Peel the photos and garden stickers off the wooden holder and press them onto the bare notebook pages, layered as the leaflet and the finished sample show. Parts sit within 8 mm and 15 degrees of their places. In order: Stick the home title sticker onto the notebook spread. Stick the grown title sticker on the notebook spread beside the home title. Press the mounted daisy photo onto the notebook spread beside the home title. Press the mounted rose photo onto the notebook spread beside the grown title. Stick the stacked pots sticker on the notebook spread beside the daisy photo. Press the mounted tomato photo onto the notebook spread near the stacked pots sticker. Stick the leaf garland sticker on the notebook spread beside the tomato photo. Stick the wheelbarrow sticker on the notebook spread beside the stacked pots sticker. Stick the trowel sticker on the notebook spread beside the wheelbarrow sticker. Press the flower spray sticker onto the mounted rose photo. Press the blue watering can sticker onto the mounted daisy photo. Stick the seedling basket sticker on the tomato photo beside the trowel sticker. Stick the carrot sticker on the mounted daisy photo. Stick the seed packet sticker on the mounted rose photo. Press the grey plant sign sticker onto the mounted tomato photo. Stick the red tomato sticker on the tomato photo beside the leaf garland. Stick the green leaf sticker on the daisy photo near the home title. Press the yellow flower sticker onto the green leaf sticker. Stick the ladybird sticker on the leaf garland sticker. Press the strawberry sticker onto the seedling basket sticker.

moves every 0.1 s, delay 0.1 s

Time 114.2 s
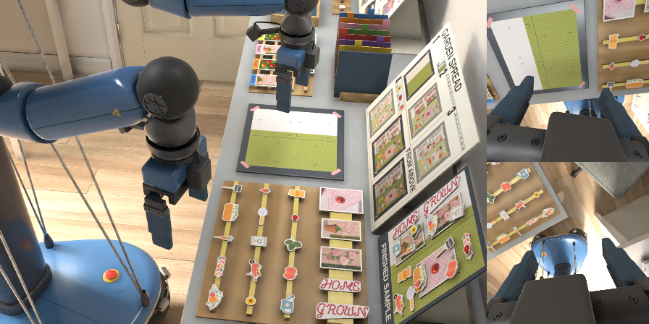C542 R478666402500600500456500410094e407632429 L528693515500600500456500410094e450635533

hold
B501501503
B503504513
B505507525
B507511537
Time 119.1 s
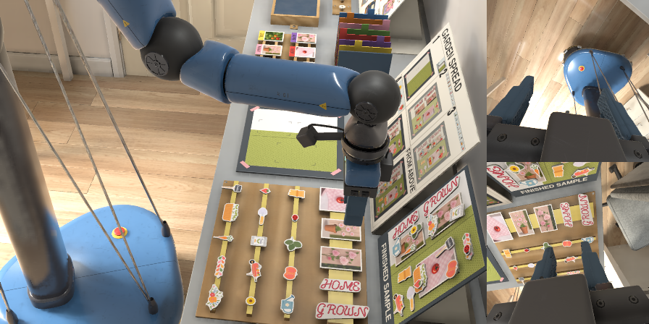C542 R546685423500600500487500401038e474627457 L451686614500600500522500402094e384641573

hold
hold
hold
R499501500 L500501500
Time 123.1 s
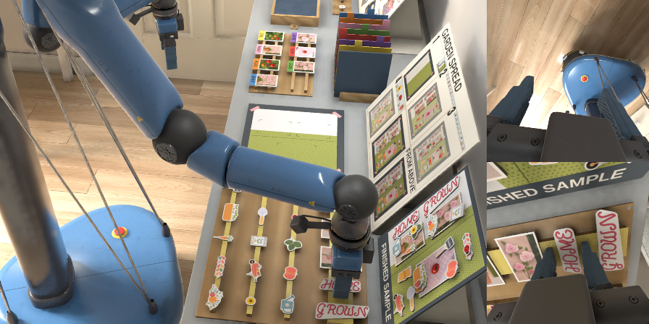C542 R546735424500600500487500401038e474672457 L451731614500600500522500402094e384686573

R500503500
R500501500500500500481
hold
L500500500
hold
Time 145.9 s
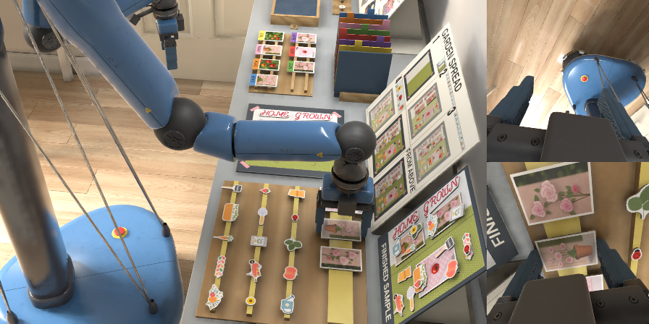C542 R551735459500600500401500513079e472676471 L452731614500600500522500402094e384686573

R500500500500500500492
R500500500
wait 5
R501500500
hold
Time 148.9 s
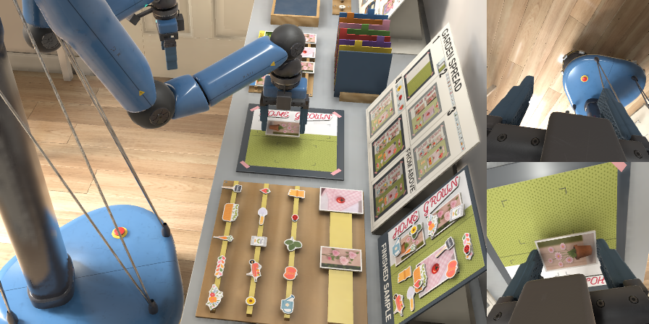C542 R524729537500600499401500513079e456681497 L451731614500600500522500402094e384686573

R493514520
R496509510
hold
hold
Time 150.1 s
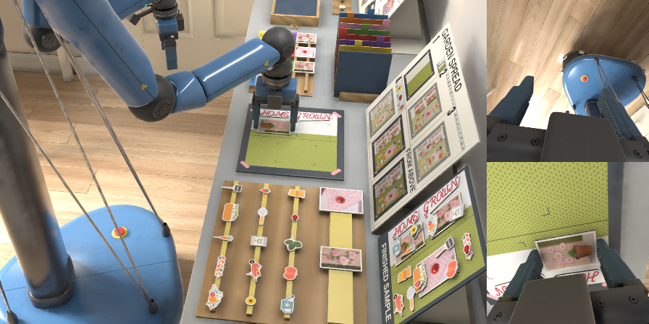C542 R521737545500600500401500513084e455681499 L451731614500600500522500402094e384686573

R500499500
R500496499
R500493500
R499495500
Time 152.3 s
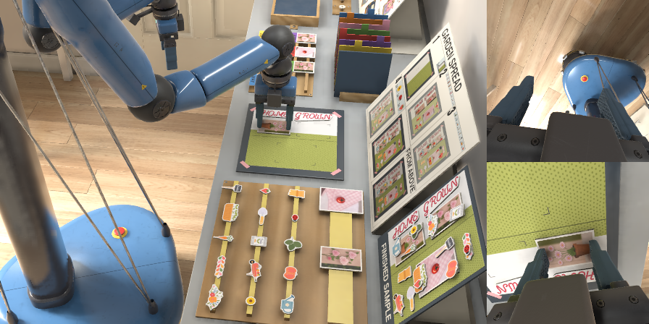C542 R521734544500600500401500513060e455681499 L451731614500600500522500402094e384686573

R506484476
R509487464
R512491455
R514495452
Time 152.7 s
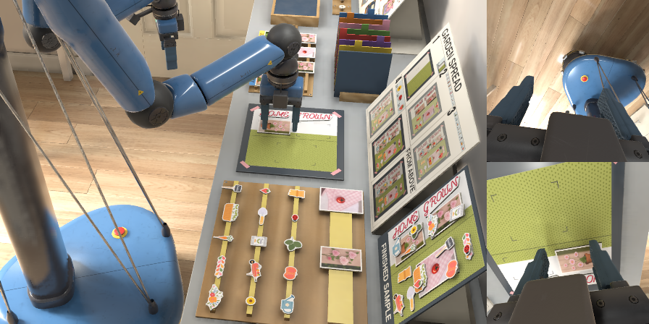C542 R525728529500600500401500513070e455683494 L451731614500600500522500402094e384686573

R514498452
R513499452
R513500451
R513500451
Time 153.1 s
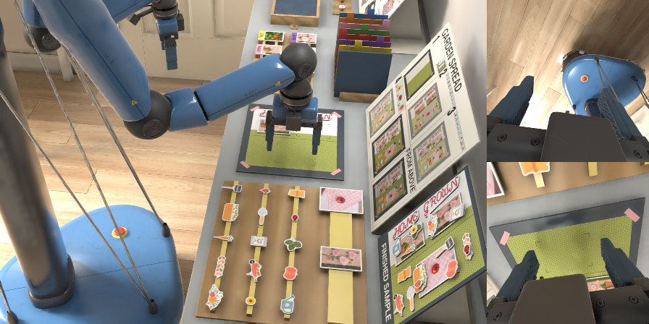C542 R531728508500600500401500513091e455683487 L451731614500600500522500402094e384686573

R513500451
R514500452
R514500451
R513499452
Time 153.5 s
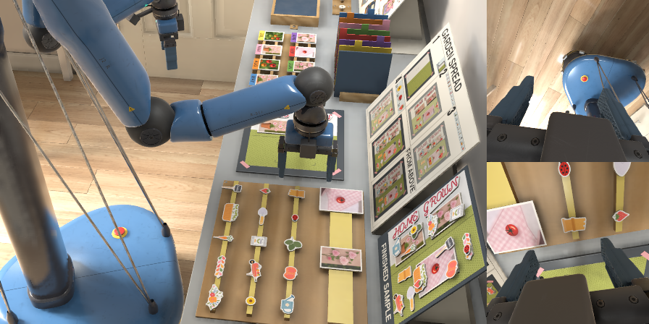C542 R536728486500600500401500513091e458683481 L451731614500600500522500402094e384686573

R513499452
R514499452
R514500451
R513500451
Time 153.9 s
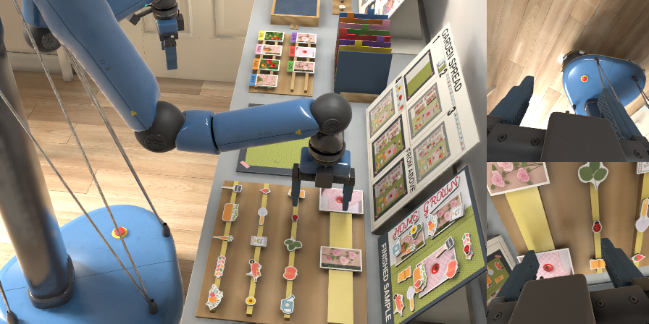C542 R542728465500600500401500513091e464680474 L451731614500600500522500402094e384686573

R513500452
R512501456
R511502461
R508503471
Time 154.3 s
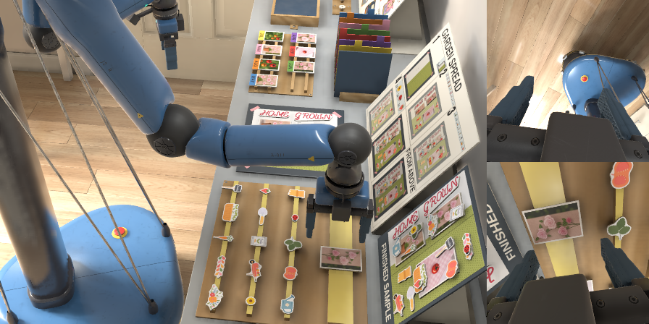C542 R547729445500600500401500513091e471676466 L451731614500600500522500402094e384686573

R505504480
R503503490
hold
hold
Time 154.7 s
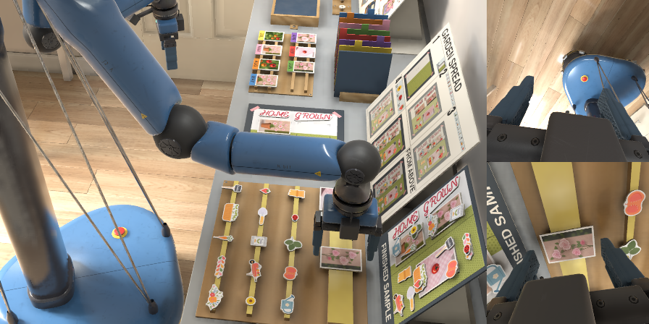C542 R549730439500600500401500513091e473674464 L451731614500600500522500402094e384686573

hold
hold
R499506501
R498512501
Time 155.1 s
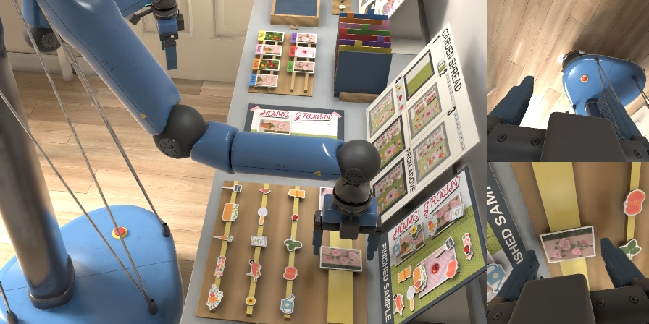C542 R549731440500600500401500513091e473674464 L451731614500600500522500402094e384686573

R498512501
R499508500
R500505500
R500502500
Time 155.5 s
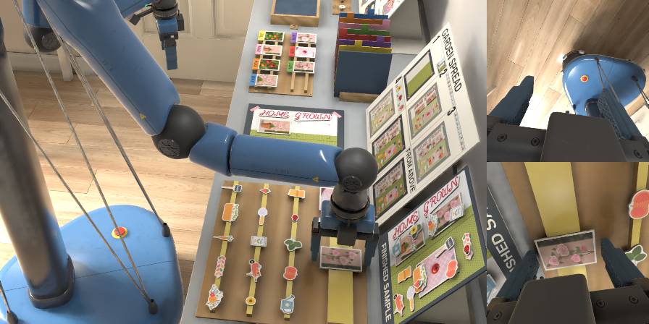C542 R548735440500600500401500513091e472674464 L451731614500600500522500402094e384686573

hold
R500500500500500500481
hold
hold
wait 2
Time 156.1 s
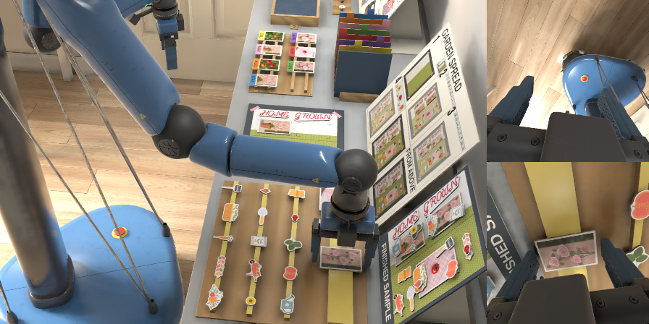C542 R549735440500600500401500513079e472674464 L451731614500600500522500402094e384686573

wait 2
R499500500500500500492
hold
R500499500
hold
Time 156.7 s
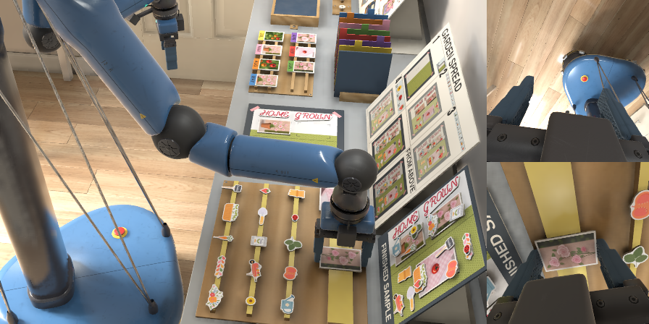C542 R548735440500600500401500513079e472674464 L451731614500600500522500402094e384686573

hold
R500500500
R500497500
R500492500
R499488507
R499487519
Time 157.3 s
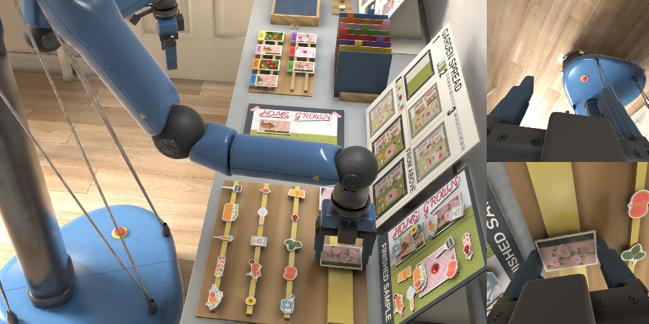C542 R548732441500600500401500513079e472675465 L451731614500600500522500402094e384686573

R499488532
R498490545
R497494552
R497497553
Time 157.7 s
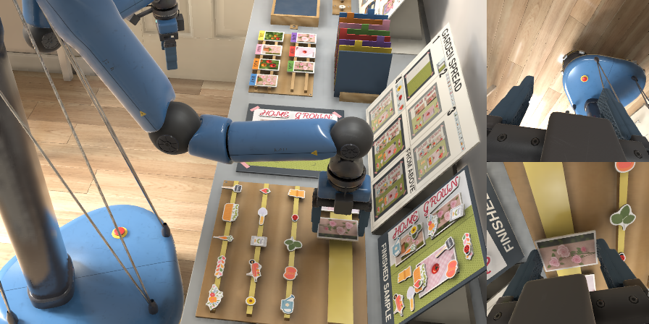C542 R548728459500600499401500513079e469677472 L451731614500600500522500402094e384686573

R497499553
R498499553
R498499552
R497500552
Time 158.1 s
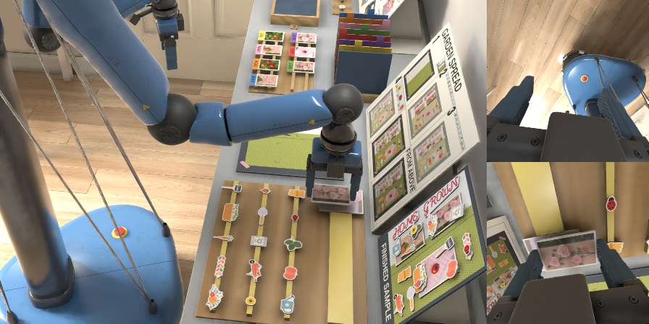C542 R547728482500600499401500513079e468678480 L451731614500600500522500402094e384686573

R497500553
R497500553
R498499553
R498499552
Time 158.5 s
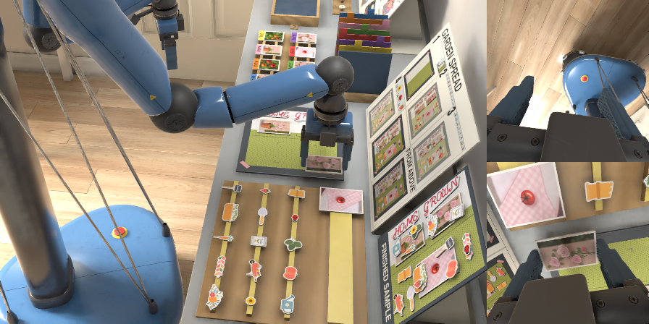C542 R546728506500600499401500513079e469677489 L451731614500600500522500402094e384686573

R497500552
R497501553
R498502551
R498505546
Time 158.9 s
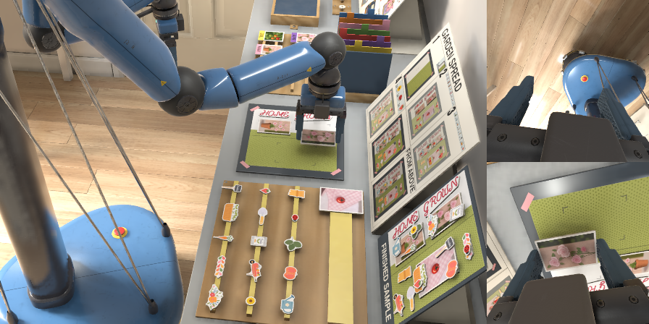C542 R545728529500600499401500513079e472673498 L451731614500600500522500402094e384686573

R498509537
R498513526
R499511515
R500506506
